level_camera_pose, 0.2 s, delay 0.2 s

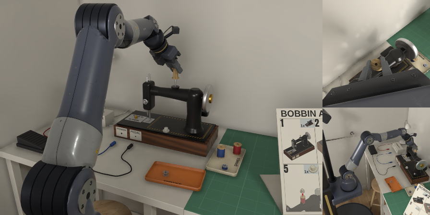R 60 252 1076, 50 75 44, 67 0 -74, 27. Base. Camera 561, 0 36 93, 100 0 0
R515563519550575544567500426027 B500500500

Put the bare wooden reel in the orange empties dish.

R512554512550575544567500426000
